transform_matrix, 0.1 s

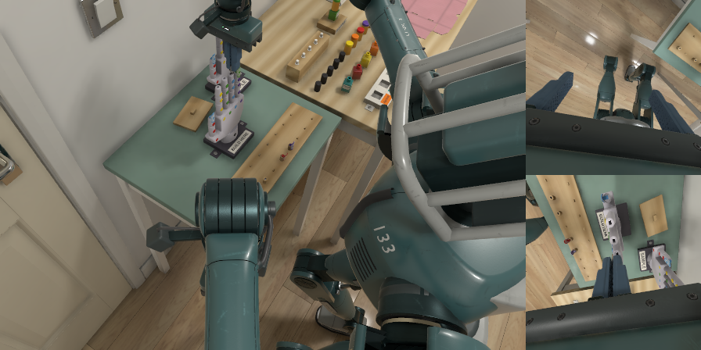R 457 -318 261, 1 0 -100, 95 -31 1, 3. L 316 156 310, 0 0 -100, 0 -100 0, 110. Base. Camera 259 336 877, 9 -53 -84, -97 -25 5
right matrix: 0.309 0.951 0.005 0.457 0.951 -0.309 -0.002 -0.318 0.000 0.005 -1.000 0.261; gripper: 0.003
left matrix: 1.000 0.001 0.000 0.316 0.001 -1.000 -0.001 0.156 0.000 0.001 -1.000 0.310; gripper: 0.110
base: 0.000 0.000 0.000

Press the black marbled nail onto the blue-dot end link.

right matrix: 0.310 0.951 0.005 0.457 0.951 -0.310 0.000 -0.318 0.001 0.005 -1.000 0.251; gripper: 0.000
